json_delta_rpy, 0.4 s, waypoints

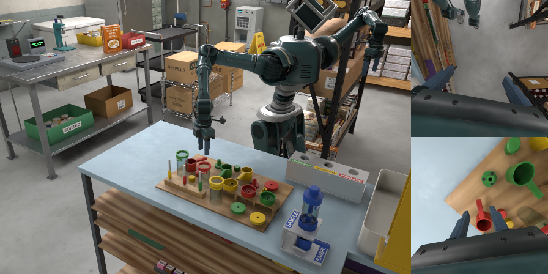R 30 -637 95, 0 0 -100, 98 -22 0, 45. L 304 247 351, 0 0 -100, -1 100 0, 110. Base. Camera 1022 -1518 861, -66 59 -47, 66 75 1

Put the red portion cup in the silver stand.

{"right": {"position": {"x": 1.3, "y": -0.4, "z": -42.8}, "rotation": {"roll": 0.1, "pitch": -0.1, "yaw": -1.0}, "grip": 0.32}, "left": {"position": {"x": -0.2, "y": -0.2, "z": 0.2}}, "base": {"forward": -0.2, "left": 0.0, "turn_left": 0.0}}
